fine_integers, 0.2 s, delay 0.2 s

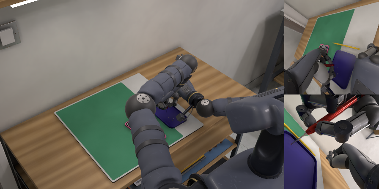R 708 -112 835, 77 -5 -64, 62 31 72, 0, tips 35 65 102, 21 42 64, 5 40 64, -10 38 59, -22 38 55. L 579 -27 854, -18 -17 -97, -31 -93 22, 0, tips 17 -36 107, 18 -57 109, 6 -45 63, -10 -43 57, -22 -42 51. Base. Camera -283 470 1796, 69 -31 -66, -39 -92 2
70778,-11205,83518,13965,18730,6042,0,3473,6507,10196,2069,4175,6391,536,4004,6422,-986,3797,5900,-2212,3779,5483,57913,-2686,85412,28944,-4841,-2204,0,1700,-3636,10665,1846,-5717,10861,594,-4509,6304,-1019,-4271,5656,-2205,-4176,5120,0,0,0

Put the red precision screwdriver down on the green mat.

70760,-11206,83536,13962,18728,6043,0,3431,6546,10167,2059,4167,6455,538,3973,6426,-988,3801,5892,-2180,3737,5499,57880,-2658,90464,28942,-4843,-2193,0,1759,-4251,10344,1929,-5248,10655,597,-4504,6298,-1059,-4215,5616,-2166,-4174,5118,0,-4,0
